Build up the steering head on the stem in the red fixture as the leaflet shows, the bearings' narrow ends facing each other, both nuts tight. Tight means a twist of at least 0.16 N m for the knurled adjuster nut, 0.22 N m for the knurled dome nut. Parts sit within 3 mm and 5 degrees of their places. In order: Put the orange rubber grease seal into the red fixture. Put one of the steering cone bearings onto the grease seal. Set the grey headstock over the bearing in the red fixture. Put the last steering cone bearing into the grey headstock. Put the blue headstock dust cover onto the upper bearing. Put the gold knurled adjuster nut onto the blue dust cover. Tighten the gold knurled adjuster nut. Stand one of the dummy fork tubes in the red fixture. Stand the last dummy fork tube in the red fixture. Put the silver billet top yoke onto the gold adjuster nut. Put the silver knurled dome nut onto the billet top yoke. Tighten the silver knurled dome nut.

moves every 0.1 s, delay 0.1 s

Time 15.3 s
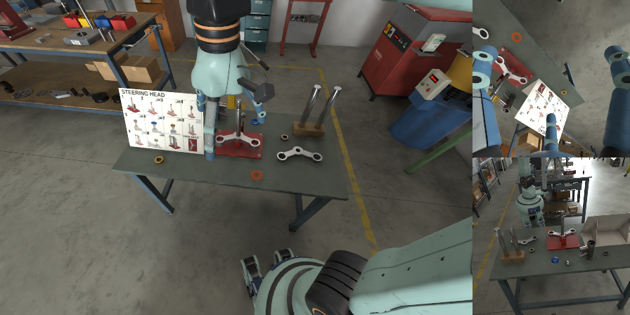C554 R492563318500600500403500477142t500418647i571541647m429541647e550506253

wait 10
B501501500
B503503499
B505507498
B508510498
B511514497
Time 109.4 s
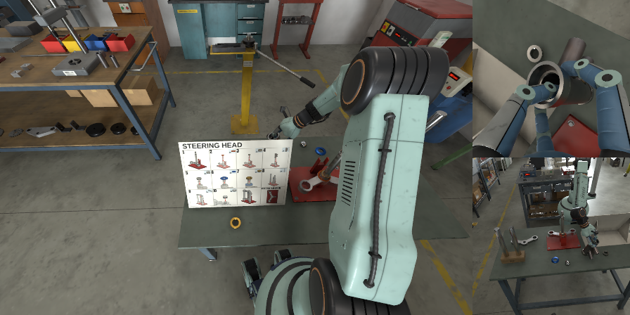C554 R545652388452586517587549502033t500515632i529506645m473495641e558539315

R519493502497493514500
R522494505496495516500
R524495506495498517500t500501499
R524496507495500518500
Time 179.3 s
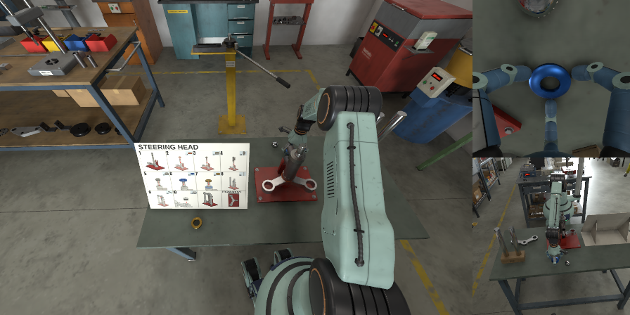C553 R575682394500600500589500545058t500463638i532519639m467518639e561563330

R500504499t500502499i495497495m505498495
Rt500505494i496497494m505498494
Ri496498495
R501502500500501500500i497498497m503498497
Rt500500503i498499500m502499500
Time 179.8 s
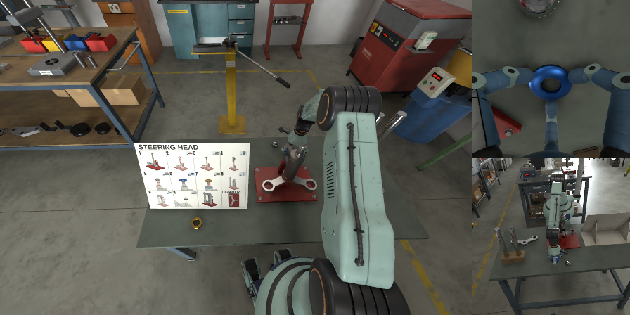C554 R575683394500600500589500545049t500467634i528516634m472516633e561564329

R500500500500501500500t500500504i495497499m504497499
Ri496498499
R500502500500501500500t500503499i495497497m505497497
R500502500
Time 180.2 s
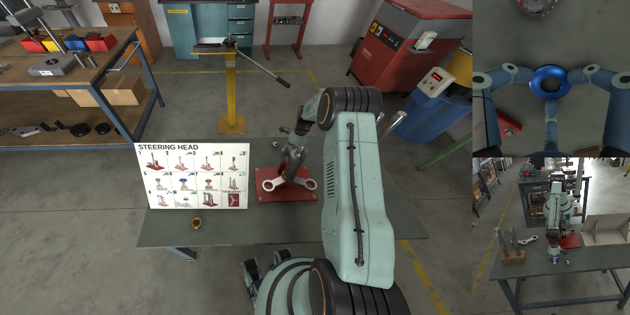C553 R575683394500600500590500544048t500467636i527515633m473515633e561563330

R500501500500501500500
R500501500t500504499i495497497
Ri494496497m507497497
Rt500505499i493496497m507496497
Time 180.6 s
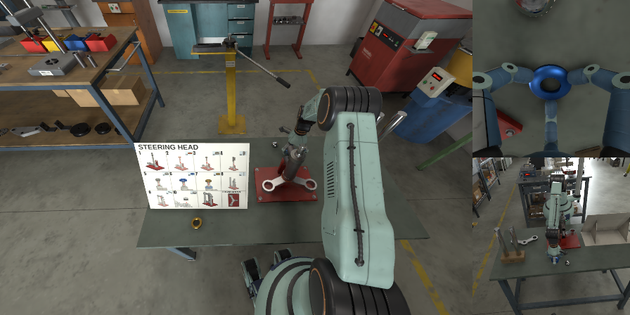C553 R575683394499600500591500542048t500467635i527516633m473515633e561564330

hold
Rt500507498i492495496m509495496
R500499500i491494496m510495496
R500490500t500508497i490494495m510495495
R499477499t500508497i489493495m511494495
R498461496500501500500
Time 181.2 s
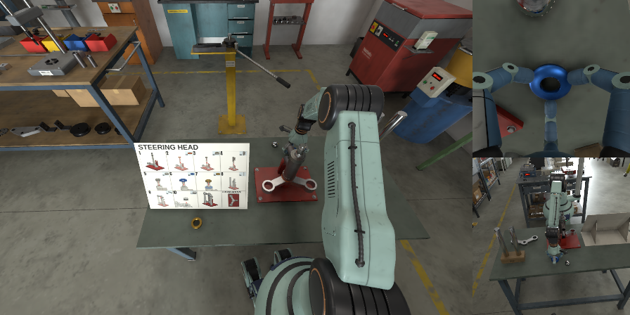C554 R575678393499600500591500542047t500467636i527516633m473515633e560560328

R497450492
R496444487499502500500
R494442485499502500500t500509496m512495495
R493441483499502500500
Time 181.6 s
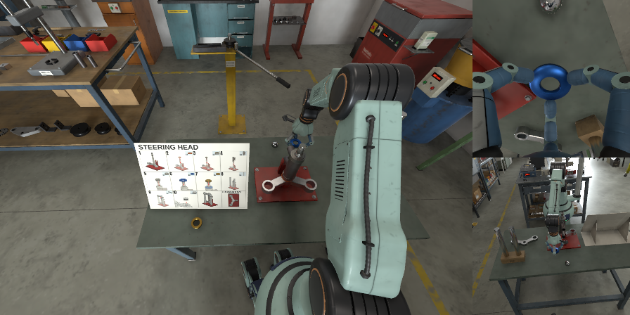C554 R573655389500600501592500540047t500467636i527516633m472515633e558543318

R492443481499502500500
R492443479499502500500
R492444478499502500500
R491444476499503500500
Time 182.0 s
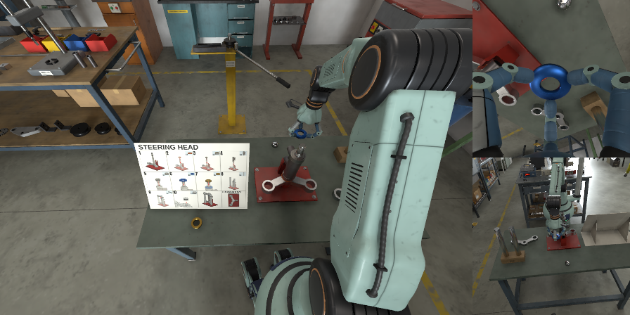C554 R570631380500600501593500537047t500467636i527516633m473515633e555528304

R490445474499503499500
R490447472
R489448471499502500500
R488449468i490492495m512496495
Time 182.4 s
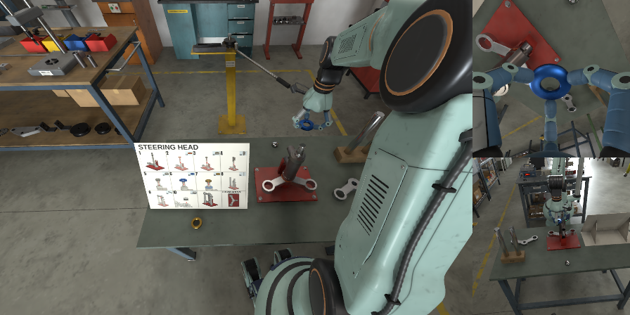C554 R565608368501600501594499534047t500467636i527516633m473515633e551516287

R487452464499502500500
R486460461499502500500
R485469460
R487485465499501500500
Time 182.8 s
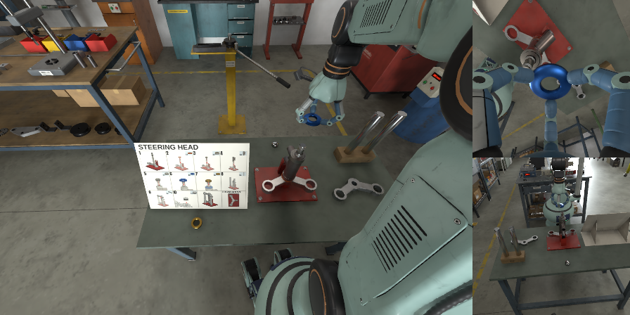C554 R559590351501600501595499532047t500467636i527515633m473515633e547508267

R490499473
R494507483
R497509493
R499507498t500510495
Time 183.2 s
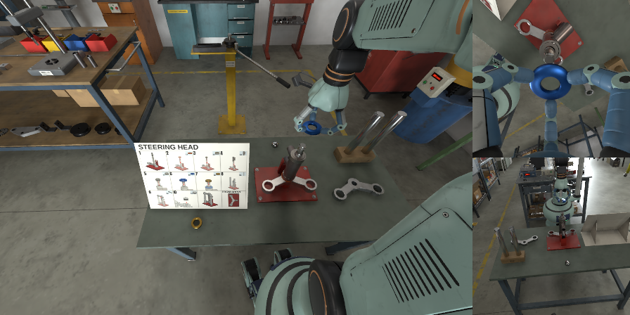C553 R556592343501600500595499531047t500467636i527515633m473515633e546507260

hold
hold
hold
R500511500
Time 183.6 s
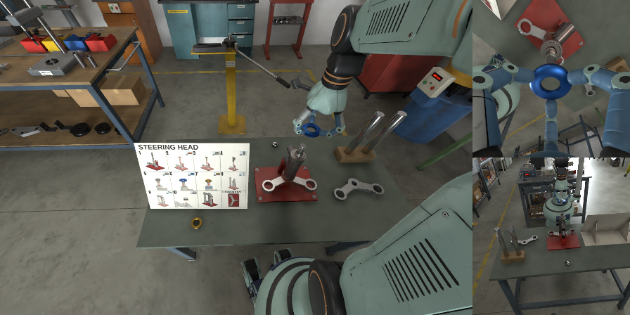C554 R556592343501600500595499531047t500467635i527516633m473515633e546507260

R500523500500500501500
R500531500
R500532500
R499529500
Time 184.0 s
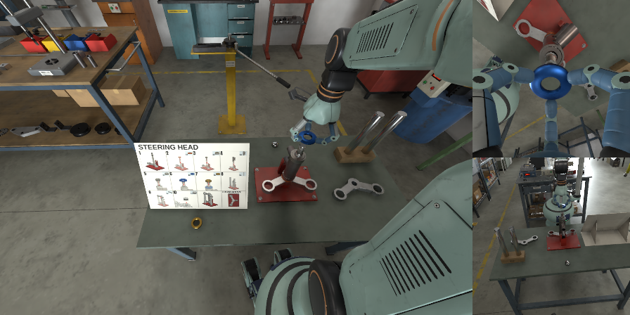C554 R556604343500600500595500531047t500467635i527516634m473515633e546508264

R499523500
R500521500
R500520500
R500521499
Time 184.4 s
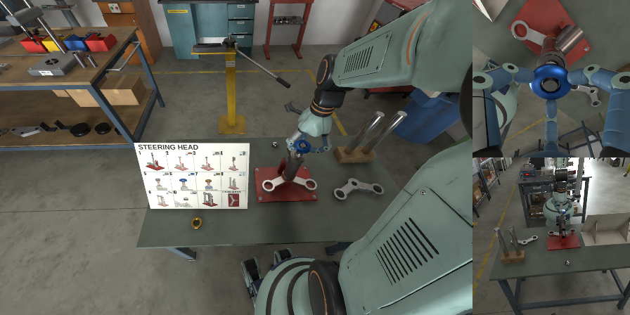C554 R556614343500600500595500531047t500467635i527516634m473515633e547509268

R500521500
R500518500
R500514500
R500507499
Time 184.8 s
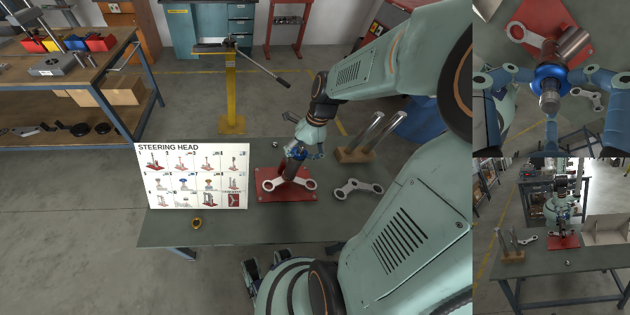C554 R556622343500600500595500531047t500468635i527515634m473516633e547510272

hold
R500500500
hold
Rt500508496i492493496m508496497
Rt500503499i497498499m503499499
Rt500499501i501501501m499501500
Rt500496504i503502504m497502502
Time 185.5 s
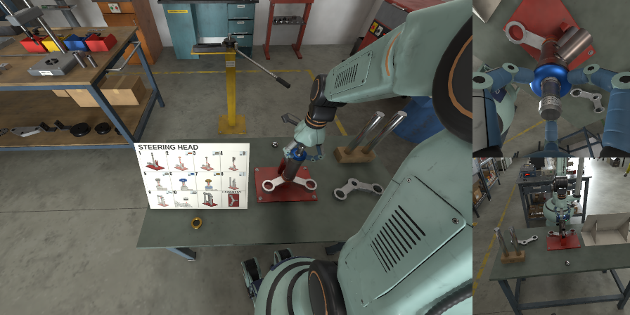C554 R556623343500600500595500531047t500467635i527516634m473516633e547510273

Rt500494507i505503507m495503505
Rt500493506i505503506m493504508
Rt500496503m495502506
Rt500499500
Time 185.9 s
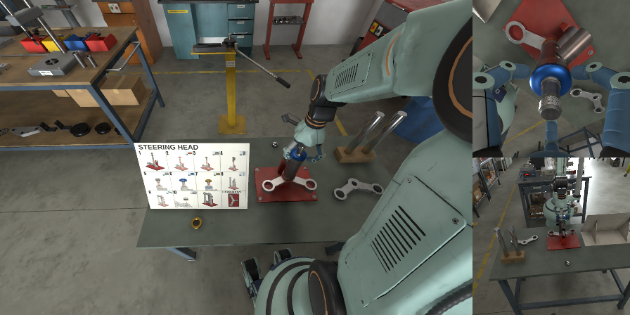C554 R556623343500600500595500531062t500460642i533519641m466520640e547510272

Rt500499500
Rt500501499
Rt500501499
Rt500501499
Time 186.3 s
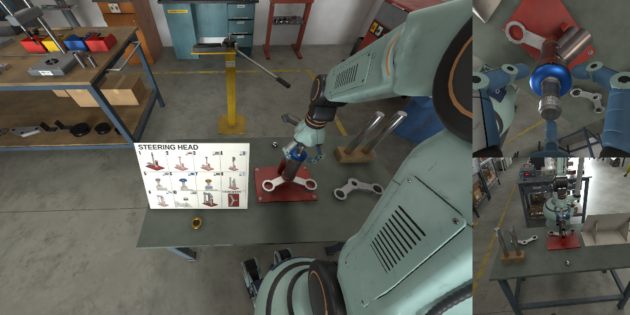C554 R556623343500600500595500531062t500461641i533519641m466519641e547510272

R500498500
R500488500
R499476499500499500500
R494466497499496500500
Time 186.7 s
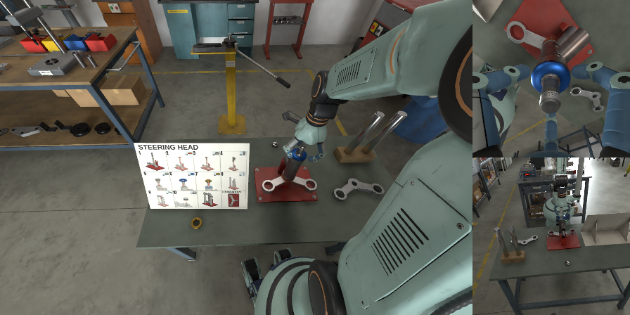C554 R556617343500600500595500532062t500461641i533519641m466519641e547509269

R487462495499493500500t500502498i496498494m504498494
R476469490500491500500t500505494
R465481484500489500500t500504495i499500499m501499499
R455496480499486500500t500503499i497499500m503498500
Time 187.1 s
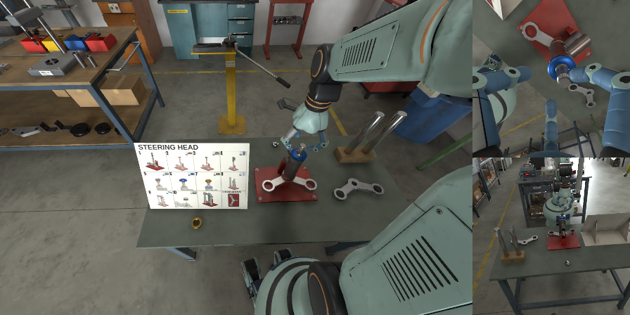C553 R546604339500600500590500544053t500466636i530517636m469518636e546507259

R447507477499483501500t500498502i500500499m501499499
R445516476500481501500t500501500i499499499m501500499
R448522476500480501500t500502500i495497497m505497497
R448526477499478501500t500500499i500500499m500500499
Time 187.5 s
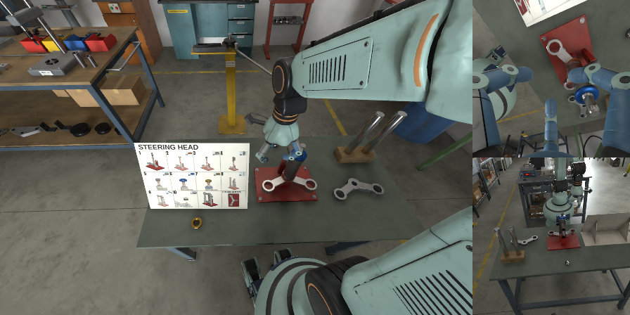C554 R526609330501600500577499564052t500466637i529517636m471517636e546506256

R448529477499478501500t500500499i499499499m501500499
R450531478500478502500t500499498i503501500m498502500
R450533477500477502500i502501500
R451534478499477501500t500500499
